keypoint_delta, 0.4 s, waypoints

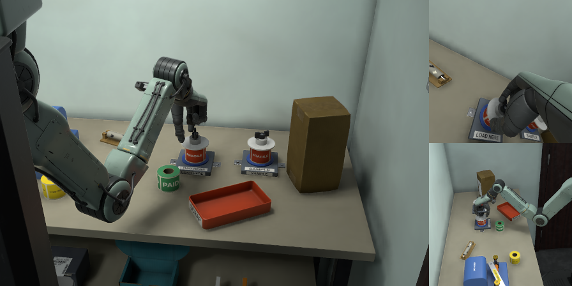R -72 659 1216, 0 100 0, 38 0 92, 27, tips 19 24 148, 20 87 150, 7 52 90, -13 48 79. Base. Camera 1668, 1 50 87, 100 -1 0

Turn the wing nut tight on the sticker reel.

R510500500499501497503501505t500501500i498505501m500500500r500501499 B500500500
